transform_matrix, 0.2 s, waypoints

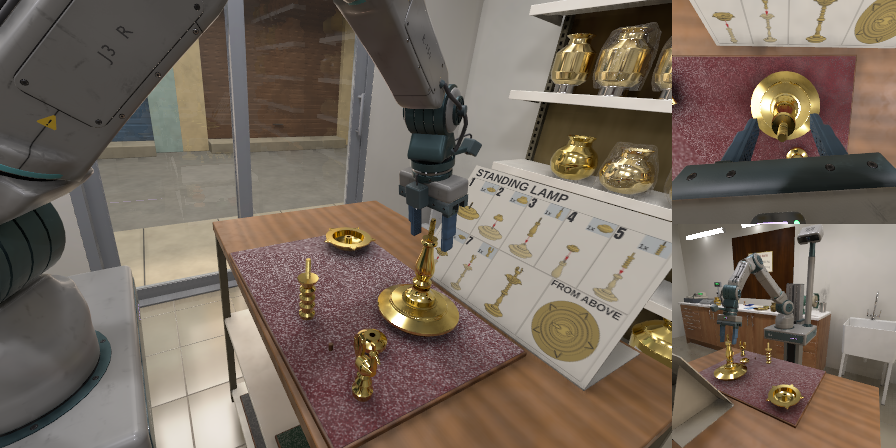R 644 -12 194, 22 2 -97, 5 -100 0, 62. Camera 197 -387 447, 49 77 -40, 85 -52 6
matrix: 0.973 0.048 0.225 0.644 0.046 -0.999 0.015 -0.012 0.225 -0.004 -0.974 0.194; gripper: 0.062

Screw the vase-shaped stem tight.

matrix: 0.997 0.049 0.052 0.642 0.048 -0.999 0.005 -0.011 0.052 -0.002 -0.999 0.177
